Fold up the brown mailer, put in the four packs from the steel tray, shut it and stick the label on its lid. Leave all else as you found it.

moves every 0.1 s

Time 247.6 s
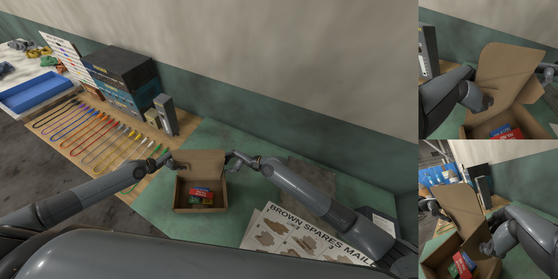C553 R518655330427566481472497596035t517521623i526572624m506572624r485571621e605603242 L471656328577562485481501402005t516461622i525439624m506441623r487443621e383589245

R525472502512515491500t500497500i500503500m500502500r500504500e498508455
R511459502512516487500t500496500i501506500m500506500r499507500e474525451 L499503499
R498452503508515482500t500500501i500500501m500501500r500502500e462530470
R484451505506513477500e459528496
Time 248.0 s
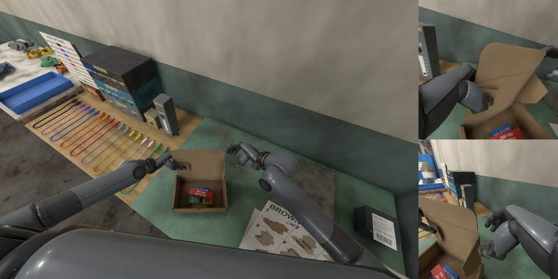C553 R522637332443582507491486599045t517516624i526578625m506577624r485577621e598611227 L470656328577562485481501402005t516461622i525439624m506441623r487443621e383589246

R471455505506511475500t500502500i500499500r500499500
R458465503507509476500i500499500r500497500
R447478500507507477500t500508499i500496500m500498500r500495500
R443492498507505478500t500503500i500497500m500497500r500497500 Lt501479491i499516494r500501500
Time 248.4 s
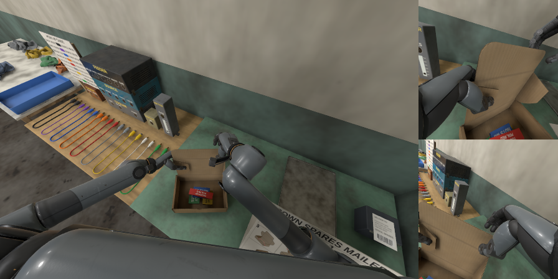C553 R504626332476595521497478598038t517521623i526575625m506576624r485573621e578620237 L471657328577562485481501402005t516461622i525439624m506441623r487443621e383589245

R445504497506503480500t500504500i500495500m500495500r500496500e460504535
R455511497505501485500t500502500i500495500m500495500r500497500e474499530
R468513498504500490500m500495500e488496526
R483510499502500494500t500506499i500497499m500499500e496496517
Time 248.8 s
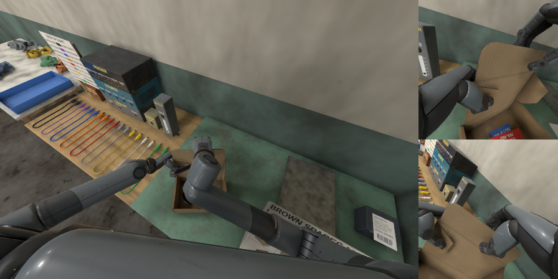C553 R488630330497596528494472596030t517524623i526569625m506570624r485570621e566620251 L471657328577562485481501402005t516461622i525439624m506441624r487443622e383589245

R494504500t500499500i500499500e499498507
Rt500501500i500498500m500499500
Rt500506499i500495499m500497499
Rt500499500i500500501m500501500r500499500
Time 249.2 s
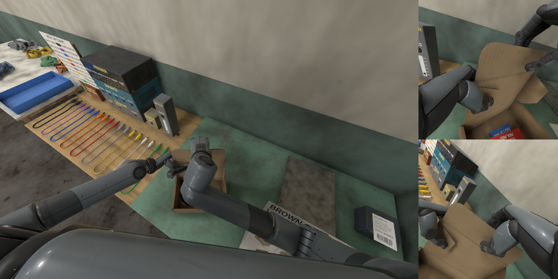C553 R487631330498596528494472596023t517528623i525566624m506569624r485570621e566620253 L471657328577562485481501402005t516461622i525439624m506441624r487443622e383589245

R500500500499501500500t500498501i500501501m500500501r500497500
R500500499498503500500t500501501i500497501m500496501r500495500
R500501499498503500500i499493499m500495500r500495500
Rt500505500i499493499m500494499r500495500
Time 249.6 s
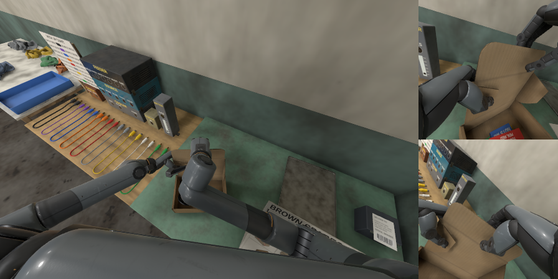C553 R488631330499597526497474596019t517528624i525562625m506566625r486565621e564620252 L471657328577562485481501402005t516461622i525439624m506441624r487443622e383589245

Rt500504500i499494500m500495500r500495500
Rt500504500i500496500m500495500r500495500 Lt502480492m500506497
Rt500504500i500500499m500495500r500495500
Rt500504500i500501500m500495500r500495500
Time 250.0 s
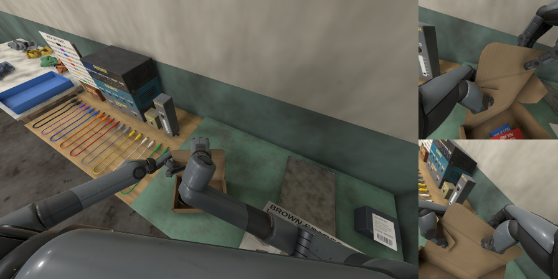C553 R488631330499597526497474596010t517533624i525559624m506559625r486559621e564620252 L471657328577562485481501402005t516462622i525439624m506441623r487443621e383589245

Rt500504500m500495500r500497500
R500500500t500504500m500495500r500500499
Rt500505500m500497500r500501500
Rt500505500m500500499r500501500
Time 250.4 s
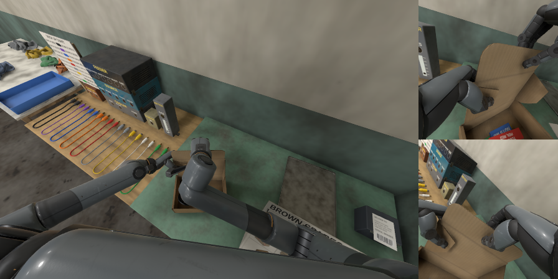C553 R488631330499597526497474596004t517538624i525560625m506556625r486558621e564620252 L471657328577562485481501402005t516462622i525439624m506442623r487444621e383589245

Rt500505500
Rt500506498i500495499m500496499r500499500
Rt501514494i499489496m500492497r500497499
Rt503523489i499485494m500489496r500495498
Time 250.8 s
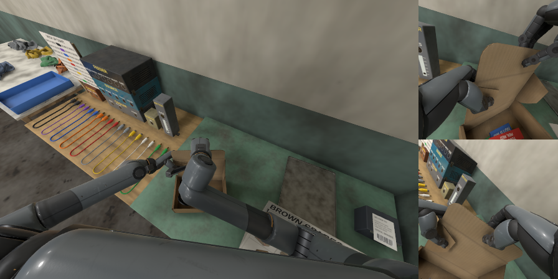C553 R488631329499597526497474597000t517541623i524556624m506556625r486558621e564620252 L471657328577562485481501402005t516462622i525439624m506442623r487444621e383589245

R500501499508501500500t503524488i499487494m500489495
R500502496520501500500t504524488i499487495m500489495
R500503493527500501500
R500504492528500501500e523497492
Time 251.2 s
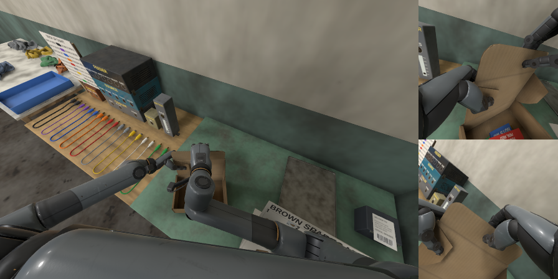C553 R488631328498585553498447585000t517542622i524556624m506556625r486558621e570620249 L471657328577562485481501402005t516462622i525439624m506442623r487444621e383589245

R500506491528500501500e519496498
R500507491528500501500
R500510490528500500500 Lr500503498
R500512488528500500500
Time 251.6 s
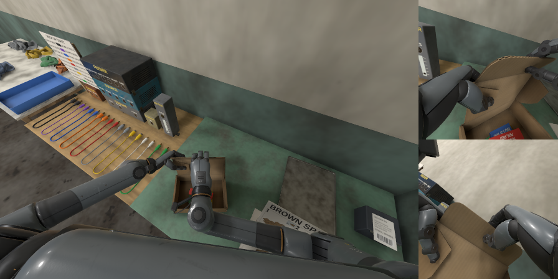C553 R488633324498556583499417556000t517542622i524556624m506556625r486558621e576619248 L471657328577562485481501402005t516462622i525439624m506442623r487444621e383589246

R500517487526500501500
R500522486523500501500
R500527489517499500500t504522490m500488494r500495498
R499529495512499500500
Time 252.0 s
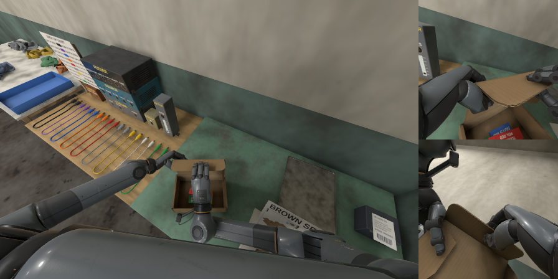C553 R488641319496527596499404527000t517542622i524556624m506556625r487557620e572619251 L471657328577562485481501402005t516462622i525440624m506442623r487444621e383589246

R499521500506500500500
R499511502
L499503501
Rt504521490i499488495m500489495r500499500
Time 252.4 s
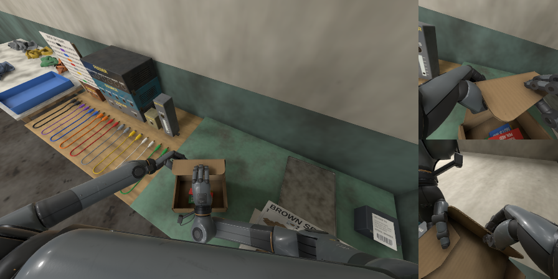C553 R488643318496523597499403523000t516542622i524556624m506556625r487556620e569620251 L471657328578561485480502402005t515462622i525440624m506442623r487444620e383589246

R499500503492500500500t502510496i500495498m500495498
R499494505484501500500t500499500i500501500m500501500r500501500
R499490505480501500500t500499500e515498493
R500487504479500500500t500501500
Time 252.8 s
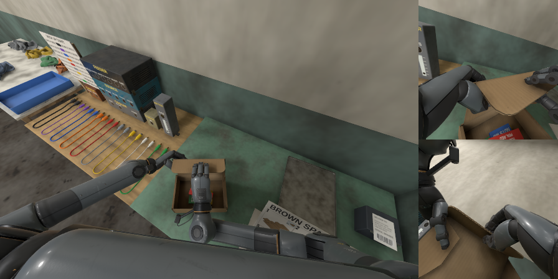C553 R488640319497543590499410543002t516540623i524558624m506558625r486557620e574620248 L471657328577562485480501402005t516462622i525440624m506442623r487444620e383589246

R500486504480500500500t500500499i500501500r500501500
R500486503481501499500m500501500r500501500
R500486501482501499500t500492500i501507500m500507499r499507500
R500485500482500500500i501508500m500506499
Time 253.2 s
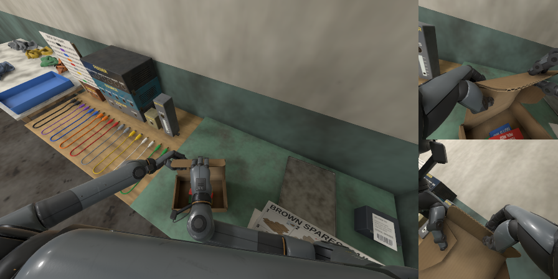C553 R488635319498567575498425567009t516536622i525562624m506562625r486562620e576620244 L471657328577562485480501402005t516462622i525440624m506442623r487444620e383589245

R500480497482500500500t500491501m500506499r499507500
R500475493480501500500t501496501i500502500m500501500r500503501e490504492
R500471495478501499500t501492500i500505500m500505500r499507501e481505497
R499470502477500499500t500496500i500503500m500503500r500504501e470506503
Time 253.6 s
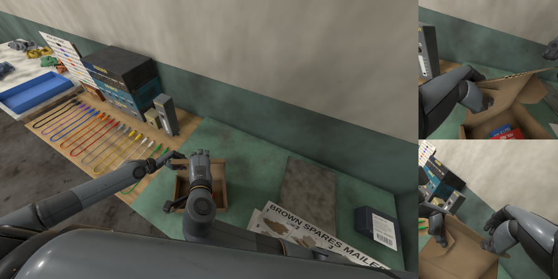C553 R488624316498586550498450586023t517528623i525568624m506567624r485569621e572621240 L471657328577562485481501402005t516462622i525440624m506442623r487444620e383589246

R497474518478500499500t500493500i501507500m500506500r499507500e462504515
R496481536480500499500t500498500i500502500m500502500r500502500e463498532
R496493543482500500500t500493500i501506500m500506500r499506500e475490544 Lr500501500
R496506540483500500500t500497500i500502500m500502500r500502500e490485546
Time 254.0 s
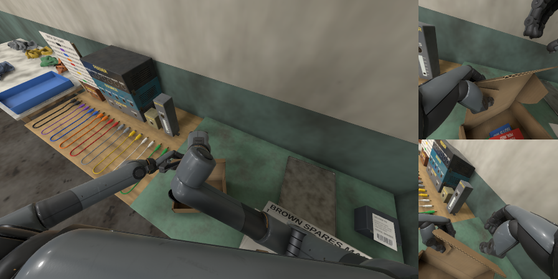C553 R487619329499597523497477597035t517522623i526574624m506573624r485574621e558621252 L471657328577562485481501402005t516462622i525440624m506442623r487444621e383589245

R498515529486500499500t500493500i501507500m500506500r499507500e501486536
R500520516491500500500t500498500i500502500m500501500r500502500e508490523
R501521500495501500500t500493500i501506500m500506500r499506500e516494512
R501519486497500500500t500498500i500501500m500502500r500501500e518497503
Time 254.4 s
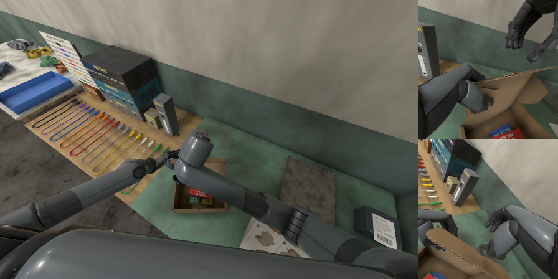C553 R486627332500600510498490599045t517517623i526579624m506577624r484580621e560616264 L471657328577562485481501402005t516462622i525439624m506442623r487444621e383589245

R500520482t500493500i500505500m500507500r500505500e514502494
R500525485t500498500i500499500m500501500r500499500e510505488
R500527491t500495500i500502500m500503500r500502500e507504488
R500528496t500499501i500499500m500499500r500499500e506503490
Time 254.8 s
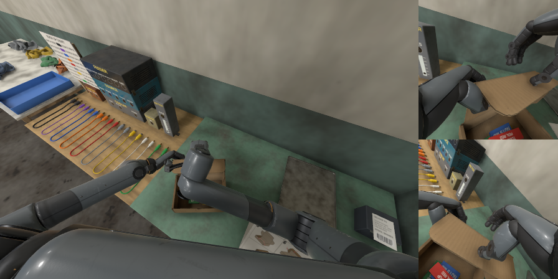C553 R486637327499600509497491600050t516514623i527581624m506581624r484581621e565617261 L471657328577562485480501402005t516462622i525440624m506442623r487444621e383589246

R500523498t500503500i500499500r500498500
R500517499499501500500t501508500i500496500m500498500r501494500
R501512498t502515498i499492499m500496499 L500503502
R501509498499500500500t503523495i499487498m500493498
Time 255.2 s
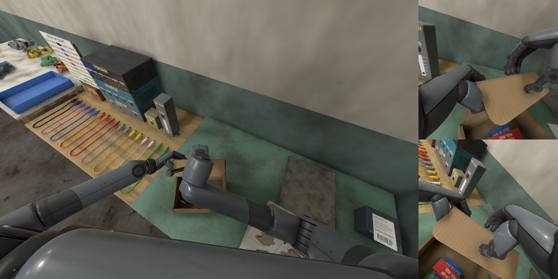C553 R487642326499600508498492600038t515521622i526574624m506577624r485576621e567618258 L471657328578561485480502402005t515462622i525440624m506442623r487444621e383589246

R501507499t504526494i499486498m500491499
Rt504519496i499490499r500495500
Rt502509499i500494499m500496500r501494500
Rt501500501i500497500m500499500
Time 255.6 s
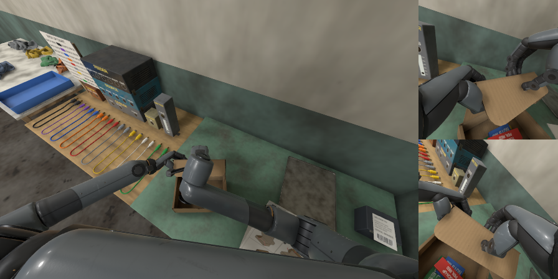C553 R487642325499600507498493600027t516528622i526572624m506573624r485572622e567618258 L471657328578560485480502402005t515462622i525440624m506442623r487444621e384589246

Rt501497501i500499500m500501500r500498499
Rt501496501i500501500r500498499 L498502501499500503500t502484494i500512496m500505498
Rt501498501i500499500m500499500 L497502500t502488496i500510497m500504499r500501500
Rt501495501i500501500m500501500r500504500 L497501499498501503500t501494499i500505499m500502500
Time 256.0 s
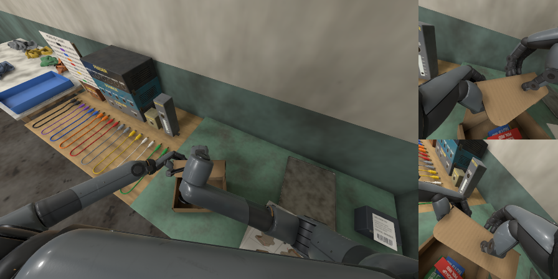C553 R487642325499600507497493600030t516526622i526572624m506573624r485570621e567618258 L471657327579560485479502402006t515462622i525439624m506441623r487444621e383589245

Rt501494501 L496501499t500500499i500501500m500501500r500501500
Rt501492502i500503501m500502501 L496500498498501503500t500501500i500500499m500500499r500499500
Rt500493502 L495500498t501499499i500501499m500501499r500501500
Rt500494501 L494499498499501502500t501498500i500500499m500500499r500500499
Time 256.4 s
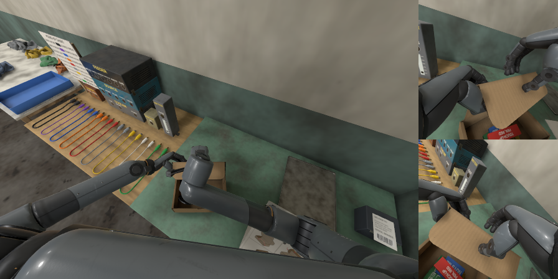C553 R487642325499600507498493600039t517519624i526575625m506575625r485575621e566618257 L470657326577561483478500402009t514465622i525439624m506441623r487443621e383588245

R500504500 L493498498499502502500t501500500i500498500m500498500r500499499
L492499498499501501500t501508500i501492500m500492500r499490500
R500503501t500499500 L491500498t502509500i501493501m500493501r499488500
L488501497t502510500i501493501m500493501r499490500
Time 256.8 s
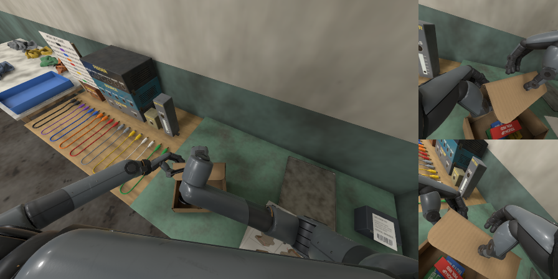C553 R486643325499600507498493600042t517516624i526575625m506575625r485575621e566618257 L466656324576562481477499403024t516473623i525432624m506434624r486433621e381587243

Rt500501500 L486500498500500501500t502507500i500497501m500497501r500496500
L481500501503500503500t501511500i501493500m500493501r499494500
Rt500502500 L474500506506501506500t501507500i500497500m500496500r500497500
L471498513513501510500t500505500i501493500m500493500r499494500
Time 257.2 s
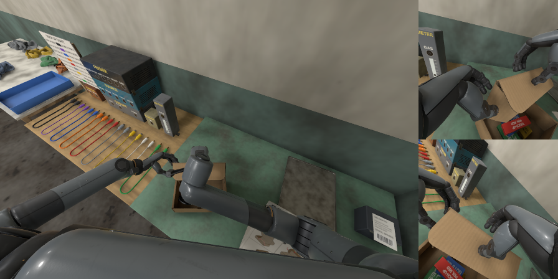C553 R486643325499600507498493600042t516517624i526575625m506575625r485575621e566618258 L456656326572568486476505403040t518483623i526426625m506428624r485427621e380585240

Rt501503500 L474495520522502514500t499499500i500496500m500496500r500497500e496492496
R501504497500500500500 L482497521526506516500t499504500i501492500m500492500r499492500
R501507492499500500500t501503500 L489503517525511517500t500500501i500497500m500497500r500498500
R501509486 L496509511524514517500t500506500i501493500m500493500r499494500
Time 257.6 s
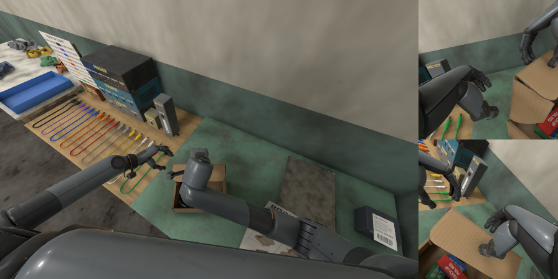C553 R487644322499600506497494600039t517519624i526575625m506575625r485575621e567618256 L448657334553585507460532414049t517485623i527420625m506421624r485422621e380585238

R501511483t501501500r500501500 L500513506522517516500t500501500i500498500m500498500r500499500
R501513482500500499500 L504516503521519516500t500506500i501494500m500494500r499493500
R501515481 L507518502520519517500t500502500i500499500m500499500r500498500
R501515483501500500500t501498501i500501500m500501500r500501500 L512520502519520518500t500506500i501494500m500494500r499494500
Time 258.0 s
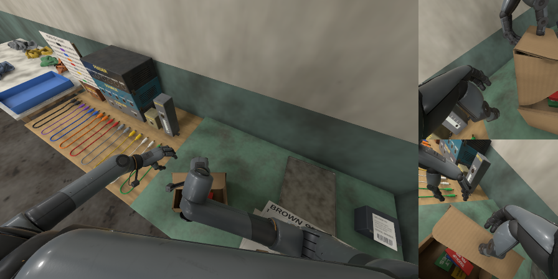C553 R487648314500600506497494600038t517520623i526575625m506575625r485575621e569620251 L450664336534591523430541442058t517490623i527415625m506416624r484416621e386593238

R501514486503500500500e508501491 L516522502517521518500t500503500i500499500m500499500r500499500
R501513489503500500500t500497501r500501500e508500493 L527525502512522518500t500506500i501494500m500494500r499494500
R501511491503500500500t500499500m500501500 L539528502508522519500t500503500i500498500m500499500r500499500
R501510493503500500500 L544530500505520518500t500506500i501494500m500494500r499494500
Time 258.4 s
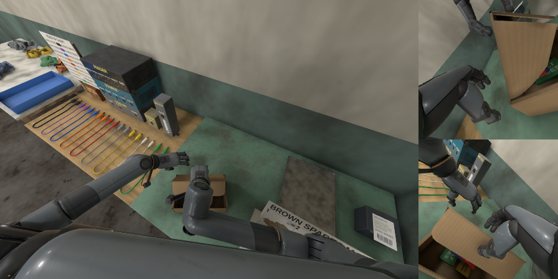C553 R487653309499600510497490599044t517515624i526576625m506576625r485576621e572620248 L463676337518594530406525476068t517495623i528410625m506412624r484412621e390598248

R501509494503500500500 L544531496502518517500t500510500i501490500m500490500r499490500
R501515489508500500500t500500499i500502500m500502500r500502500 L531527491501512512500t500512500i501490500m500485500r499485500
R501525482515500500500m500501500r500501500 L513521486501505505500t500513499i501489499m500487500r499490500
R500532477520500500500t500499500i500503500m500503500r500503500 L502513487i500495500m500492500r499493500
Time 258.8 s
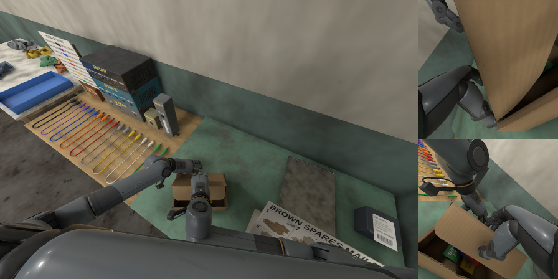C553 R487660303499597525498475597047t517514623i526577625m506578625r485578621e574620243 L473686334509595530401512491096t514510623i529397624m506396625r482398621e398605255

R500535477523500500500m500501500r500501500e506500490 Lt503505499i500497499r500496500
R500534482523500501500t501500500i500502499m500502499r500502500e500501496 Lt504504499i500498499r500497500
R500531488522499501500m500501500 Lt505503500
R499521493t501497500i500505500m500505500r500505500 Li500497499
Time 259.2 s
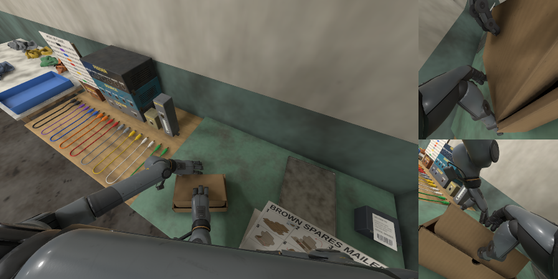C553 R487673297499585553498447585052t517512623i527580624m506580625r484580621e574621240 L473686333509595529401512490096t514514621i529397624m506394625r482394621e398605255

R499508496499499500500t501500500i500502500m500502500r500502500 Lt506499501
R499500497492500500500t501494500i501506500m500506500r499507500
R500499497490500500500t501499500i500501500m500501500r500502500 Lt506500501i500497499
R500501495491500500500t502494500i501506500m500506500r499506500 L499490498
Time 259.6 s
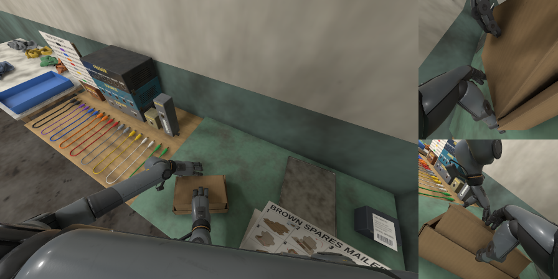C553 R487674295498590543497457590061t517507623i527584625m506585625r484585621e575621238 L473687332509595529401512491096t519513622i529393623m506394625r482394621e398605255

R501504493492500500500t500500501i500501500m500501500r500501500 L499469501t502499500m500501500
R501509491494500500500t500496500i501506500m500506500r500506500 L492456500498495498500t497494502i499507502m500506500r501506500
R501515490495500500500t499499500i500502500m500502500r500501500 L482452495495489496500t496489502i499512502m500512500r501511500
R500518491495501500500t499494500i501508500m500507500r499506500 L470459488492482494500t497484501m500512500r501511500e479481467
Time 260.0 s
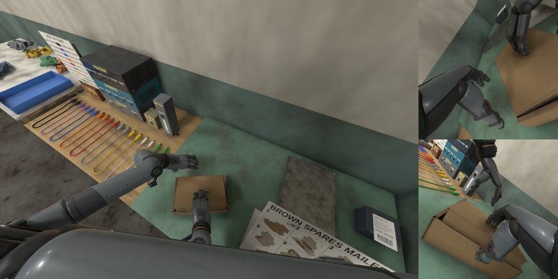C553 R488679291498594535498465593071t517504624i528591625m506592625r484589621e575621235 L468668331509596525403515479086t517505624i528402625m506403625r483403621e391599249

R500520493496500499500t500493500i501509500m500508500r499508500 L460470483489476492500t499487500i499509500m500512500r501511500e481481456
R500515496498500500500t500494500i501509500m500508500r499507500 L455478480488473491500t500490500i499510500m500512500r501511500
R500507499i500502500 L454481479488472490500t500490500i499511500m500512500r501511500
R500502501499500500500i500497500 L455482480488472490500t500486500i499510500m500512500r501511500
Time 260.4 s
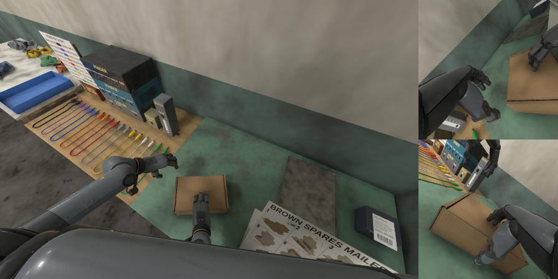C553 R488684290499594533498467594087t517497624i528599625m506601624r483597621e574622235 L449658321515598513422520440057t517490624i527415625m506418625r484416621e384590230

Rm500500499 L456483481488474491500i499510500m500512500r501512500
Rm500499500 L462485484489478493500t500491500i499511500m500505500r501511500
Ri500498500m500498500 L470489487491482495500t500498500i499507500m500505500r500505500
Rm500497500 L482494492495489497500t500498500i499506500r500503500
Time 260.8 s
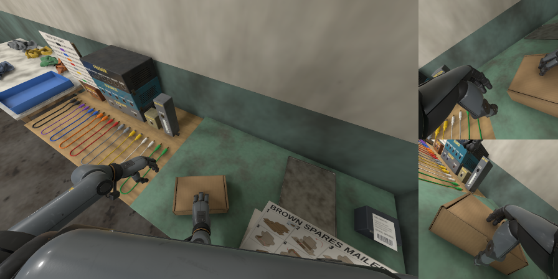C553 R488684290499594533498467594086t517497624i528598624m506601624r483597621e574622235 L435652314522597505446516417038t517480624i526426625m506427625r485427621e384581215

Ri500497500m500496500 L493498497t500500499i500502500m500501500
Ri500498501m500496501 Lt501488498i499508498m500504499
Ri500498501m500496501 L500500501500500500500t500498500i500501500m500501500
R500500500m500496501 Lt500495499i500504499m500503499
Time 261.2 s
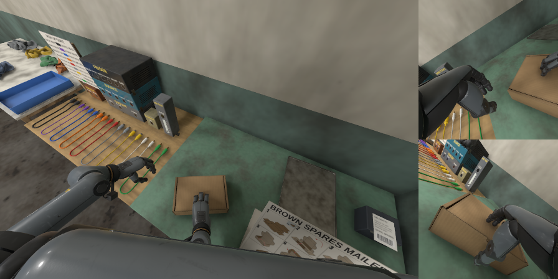C553 R488683290499594533498467594084t517497624i528596625m506598625r483597621e574622235 L434652314523597505447516417028t517475623i526431624m506430624r485428621e384580213

R502487500m500496500e506498502 L510503498500506502500t499504501i500497501m500499501
R506468501499501500500t500501500m500497500r500499500e512496501 L523506496501514505500i500498500m500499500
R521459508495503501500t500507500i500495500m500495500r501493500 L533508495502520507500e497508522
R541461516491504501500t500512500i499490500m500491500r501488500 L537509495502522508500t500501500
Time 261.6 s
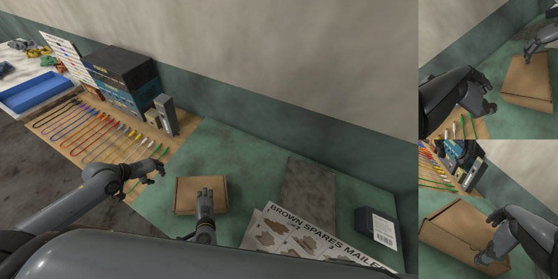C553 R494670292499596528500472596075t517501624i528592625m506593625r483592621e580620235 L445655312516599502429513431032t517477624i526429625m506429624r485428621e383582219

R554466520489505501500t500512500i499490500m500488500r501488500 L538509495502522508500
R559469520488506501500t500511500i499490500m500488500r501488500e542478498 L537509495502521507500
R559470520488507501500t500511500i499490500m500488500r501488500e541475500 L531508495502518506500
R558470521488507500500t500510500i499490500m500493500r500495500e538472501 L523506496502515505500
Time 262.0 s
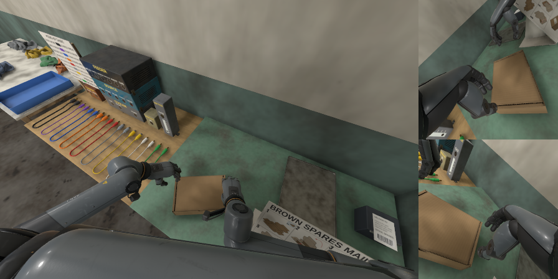C553 R519656300498599510509490599046t517515624i526579625m506578625r485577621e598610234 L458659310505600502411506455032t517477623i526429625m506429624r485428621e383588231

R558471521488506500500t500503500i500495500m500495500r500495500e536469501 L514504497501510503500
R558471521488506501500t500502500i500496500m500497500e534466502
R557471520488506501500t500499500i500497499m500499500e531464502 L501500500
R554472518489506500500t500507499i500494499m500498499e527463503
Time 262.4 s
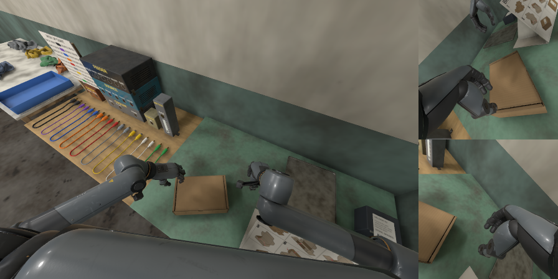C553 R544644309497600492518508598039t517518624i526573625m506574625r485574621e614595234 L461659310504600502408504461032t517477623i526429625m506429624r485428621e383590234

R546477515490505500500t500503500i500499500m500499500
R535482512492504500500t500505500i500498500m500498500
R521489507495503500500t500499500i500502500m500500501 L500500500
R508496503
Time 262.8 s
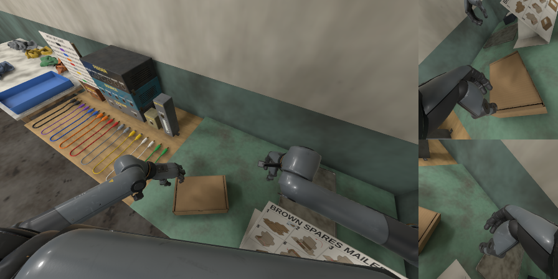C553 R557637313495598482522518596034t517522623i526572625m506573625r485574621e621584235 L461659310504600502408504461032t517477623i526429625m506429624r485428621e383590234

R501500500500500500500
hold
Rm500500499
R500500500
R500503500e500502501 L500503500e500504500
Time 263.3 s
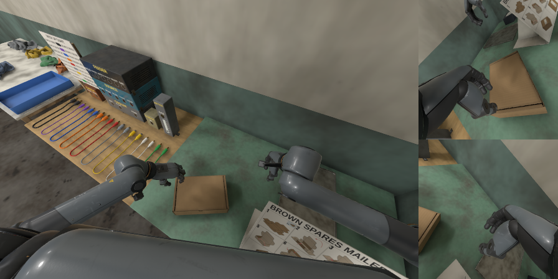C553 R557637313495598482522518596036t517521623i526573625m506573624r485574621e621584235 L461659310504600502408504461032t517477623i526429625m506429624r485428621e383590234

R500510500e500510501 L500511500e500511500
R500518500e500518501 L500518500e500518500
R500521500e500521500 L500520500e500521500
R500518500e500519500 L500518500e500519500
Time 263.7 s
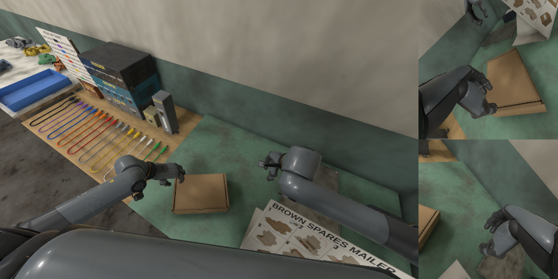C553 R557637313496598482522518596036t517521623i526573625m506573624r485574621e621583235 L461660310504600502408504461032t517477623i526429625m506429624r485428621e384590234

R500511500e500512501 L500511500e500511500
R500504500
hold
hold
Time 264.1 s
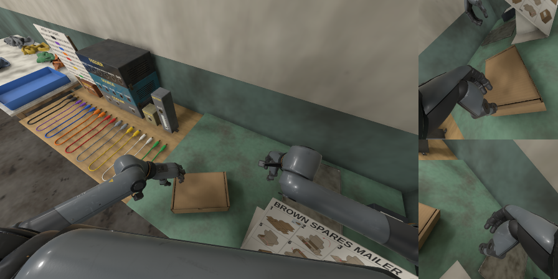C553 R557637313496598483522518596036t517521623i526573625m506573624r485574621e621583235 L461659310504600502408504461032t517477623i526429625m506429624r485428621e383590234

hold
R520494496
R540488491500501500500e516463470
R546485488e506480457
